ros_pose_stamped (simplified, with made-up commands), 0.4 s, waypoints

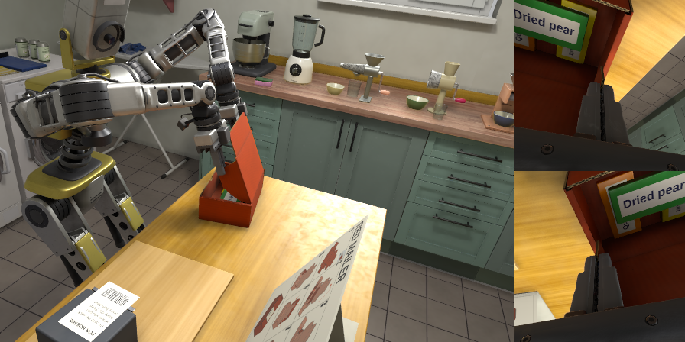R 474 -76 161, 31 3 -95, -2 100 3, 1. L 456 119 164, 31 3 -95, -17 99 -2, 1. Base. Camera 773 -940 648, -20 86 -47, 96 28 10
right_pose: {position: {x: 0.4739, y: -0.0759, z: 0.1607}, orientation: {x: -0.005, y: 0.988, z: 0.015, w: 0.156}}
right_gripper: {position: 0.0015}
left_pose: {position: {x: 0.4560, y: 0.1193, z: 0.1644}, orientation: {x: -0.084, y: 0.984, z: 0.001, w: 0.156}}
left_gripper: {position: 0.0015}
base: {forward: 0.0000, left: 0.0000, turn_left: 0.000}

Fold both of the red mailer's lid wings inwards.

right_pose: {position: {x: 0.4496, y: -0.0869, z: 0.1170}, orientation: {x: -0.027, y: 0.940, z: 0.014, w: 0.340}}
right_gripper: {position: 0.0000}
left_pose: {position: {x: 0.4308, y: 0.1148, z: 0.1192}, orientation: {x: -0.054, y: 0.938, z: 0.016, w: 0.342}}
left_gripper: {position: 0.0000}
base: {forward: 0.0000, left: 0.0001, turn_left: 0.000}
